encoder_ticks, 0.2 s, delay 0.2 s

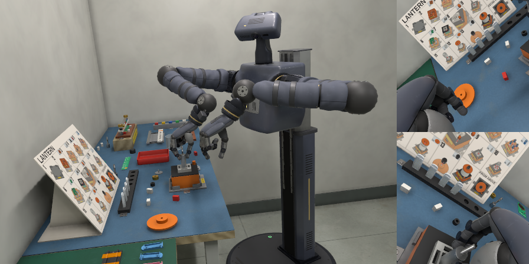R joints 103 5 -105 109 67 -96 130, 459 34 120, 2 1 -100, 91 -42 2, 11, tips 14 33 124, 24 60 126, 7 59 125, -10 43 56, -22 42 51. L joints 120 83 -111 127 85 -60 22, 450 291 192, 1 0 -100, -91 42 -1, 15, tips 15 -26 125, 15 -68 125, 6 -43 74, -10 -40 66, -21 -39 60. Torso joints 633. Base. Camera 904 1241 555, -38 -89 -26, -91 41 -9
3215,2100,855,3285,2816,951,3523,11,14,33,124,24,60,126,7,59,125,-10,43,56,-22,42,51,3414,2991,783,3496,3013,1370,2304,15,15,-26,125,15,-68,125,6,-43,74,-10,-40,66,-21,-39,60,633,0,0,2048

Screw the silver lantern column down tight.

3228,2183,836,3362,2731,1108,3296,17,14,31,124,25,63,126,7,62,125,-10,43,56,-21,41,51,3413,2991,782,3497,3011,1372,2304,14,15,-26,124,15,-67,125,6,-43,74,-10,-41,65,-21,-39,60,634,0,0,2048
